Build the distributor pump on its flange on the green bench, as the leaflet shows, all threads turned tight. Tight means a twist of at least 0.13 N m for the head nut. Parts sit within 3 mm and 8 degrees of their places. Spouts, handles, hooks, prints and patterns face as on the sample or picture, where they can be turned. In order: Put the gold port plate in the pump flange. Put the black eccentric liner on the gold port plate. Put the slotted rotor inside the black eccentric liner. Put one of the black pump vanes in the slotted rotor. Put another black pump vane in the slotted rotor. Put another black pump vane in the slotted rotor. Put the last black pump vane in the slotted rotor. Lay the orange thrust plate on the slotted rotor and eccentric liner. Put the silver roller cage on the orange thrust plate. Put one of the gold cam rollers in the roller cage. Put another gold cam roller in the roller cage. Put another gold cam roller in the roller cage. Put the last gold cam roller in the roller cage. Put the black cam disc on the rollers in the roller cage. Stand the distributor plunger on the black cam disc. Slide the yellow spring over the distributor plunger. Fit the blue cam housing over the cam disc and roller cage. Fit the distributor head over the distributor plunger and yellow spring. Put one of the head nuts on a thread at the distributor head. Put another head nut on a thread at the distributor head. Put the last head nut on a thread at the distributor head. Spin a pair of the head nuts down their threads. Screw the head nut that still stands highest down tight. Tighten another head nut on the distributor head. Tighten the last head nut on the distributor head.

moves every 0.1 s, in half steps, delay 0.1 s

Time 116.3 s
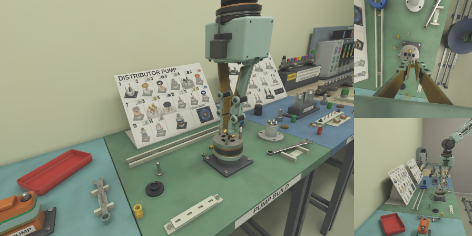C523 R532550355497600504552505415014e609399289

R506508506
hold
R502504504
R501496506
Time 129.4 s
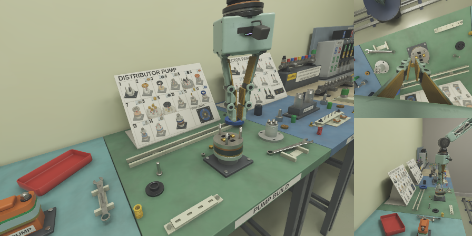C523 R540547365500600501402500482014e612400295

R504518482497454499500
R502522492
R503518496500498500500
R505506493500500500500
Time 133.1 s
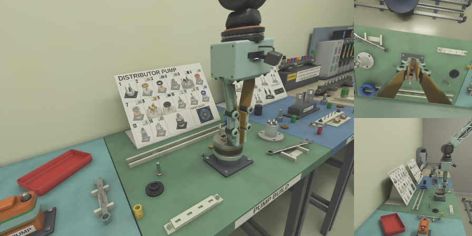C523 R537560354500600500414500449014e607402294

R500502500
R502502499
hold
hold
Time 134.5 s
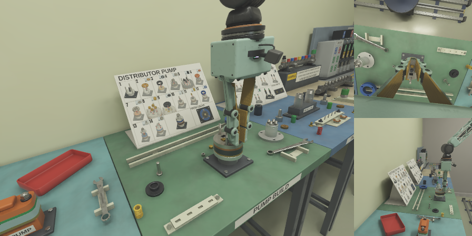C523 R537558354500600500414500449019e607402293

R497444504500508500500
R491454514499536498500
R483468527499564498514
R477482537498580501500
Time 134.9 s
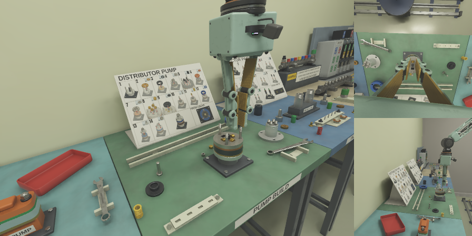C523 R536547356500600501407500464019e611399290

R478488539498586501500
R479494538500586500500
R479496538502584499500
R479498536502584499500
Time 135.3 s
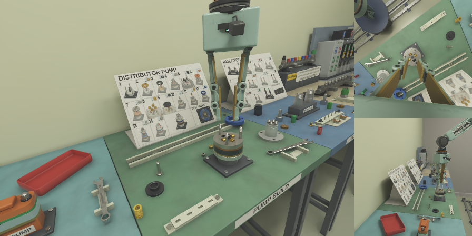C523 R531545364500600499403500525033e608402295

R477498537501584502500
R477500537501584502500
R479502538503586501500
R478506539503584501500
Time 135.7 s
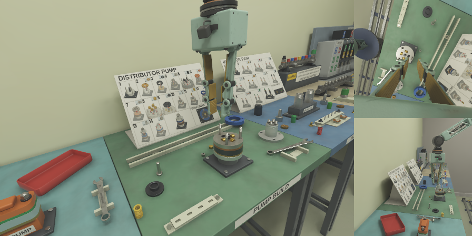C523 R527544372500600499435501576033e604406300

R479508538501584502500
R479516538501586502500
R479524536500582500500
R483540527502562499500
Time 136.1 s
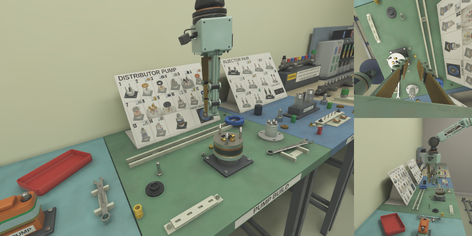C523 R522547380500600499493501600033e600411306

R489556517503538501500
R495570507504518503500
R499576503
R502578499501500502500
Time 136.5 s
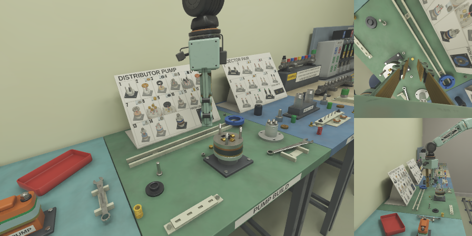C523 R520559384500600500518500598033e595416312

R499570498
R499548498
R500526500
hold
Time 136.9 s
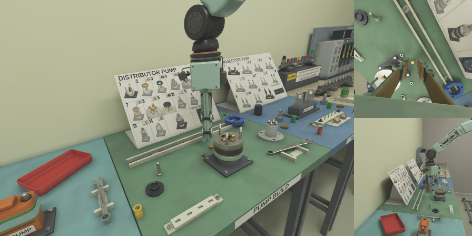C523 R520572383500600500518500598033e591421316

R502502499
hold
hold
hold
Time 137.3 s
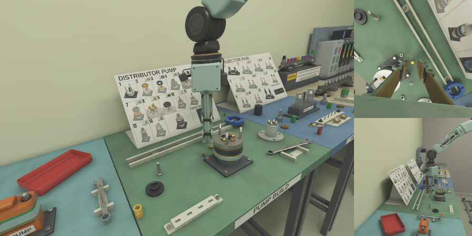C523 R520572383500600500518500598033e591421316

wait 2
R498514501
R498528501
R498538501
R500532500
R500520500
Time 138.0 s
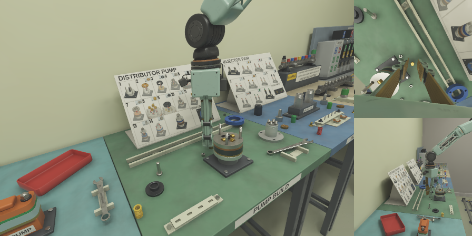C523 R520577383500600500518500598033e589423317

R500510500500500500480
hold
hold
hold
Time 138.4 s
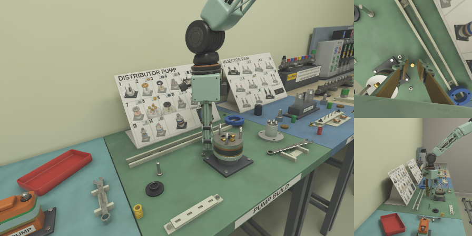C523 R520580384500600500518500598029e588424318

hold
hold
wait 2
R500482500
R499460498
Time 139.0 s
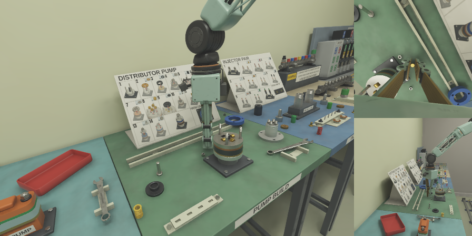C523 R520580383500600500518500598014e588424318

R501428497500502500500
R503410496500506500500
R505398493499512498500
R509400486499522498500
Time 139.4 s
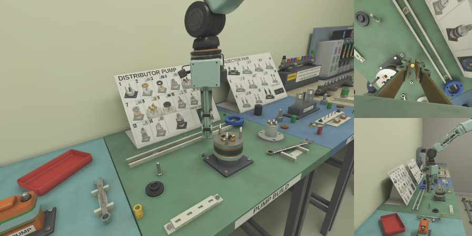C523 R520567383499600500520500598014e593419314

R511412478499536498500
R519426467499552498500
R521458459499566498500
R526486455497574499500
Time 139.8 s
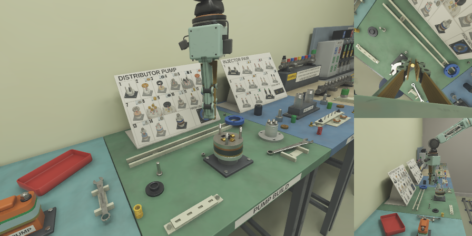C523 R523548379500600501544499590014e600410306

R523506458497570499500
R521516464497562499500
R513520477499538498500
R506524490499516498500
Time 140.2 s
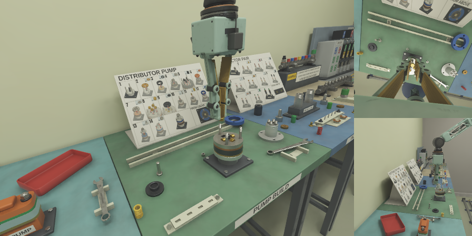C523 R527547370500600501582500558014e604406300

R498518501
R497508506
R494498510
R494498510
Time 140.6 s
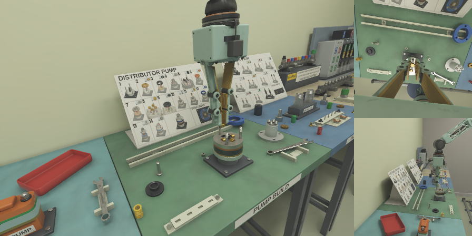C523 R528551369500600500586500552014e603407300

R492500511
R494500510
R496504509
R496506509
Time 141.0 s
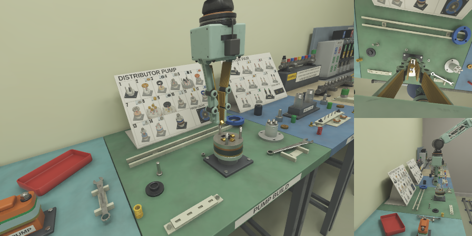C523 R527550371501600500586500552014e602408302

R495506507
R496506505
hold
R499504503
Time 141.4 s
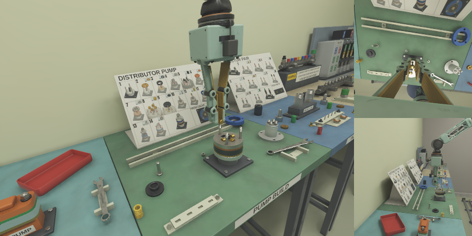C523 R526551372501600500585500552014e601408303

R500496500
R503488496
R508492489
R512508480
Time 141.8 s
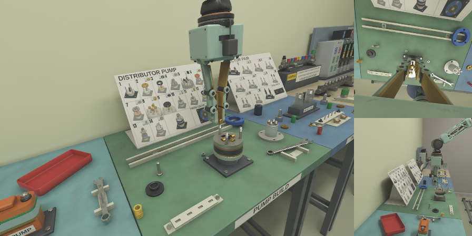C523 R526550372501600500585500552014e602408302

R511532483
R506544490
R500540500
R498526501
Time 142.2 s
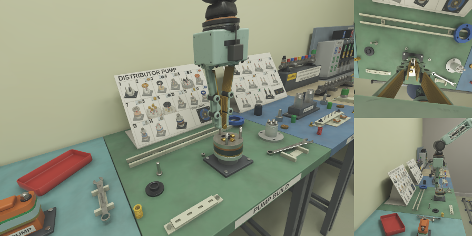C523 R528555369500600500585500552014e602407301

R500510500
hold
hold
hold
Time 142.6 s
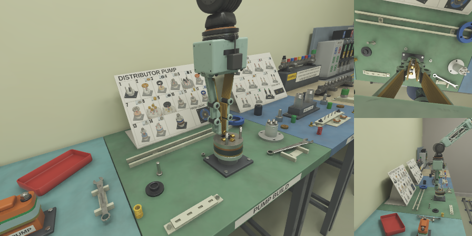C523 R528558369500600500585500552014e601409303

R499502503
R497506504
R497508504
R498508501
R502504499
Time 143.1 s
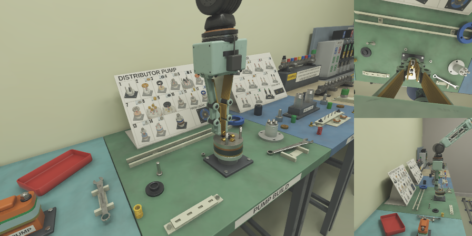C523 R528559370500600500585500552014e600409303

R503502496
R503500496
R501502497
R501502497
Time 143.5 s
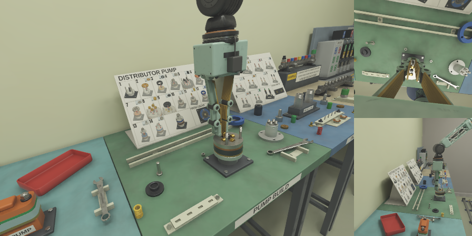C523 R528560369500600500585500552014e600409303

hold
R502502499
R501502502
R499502503
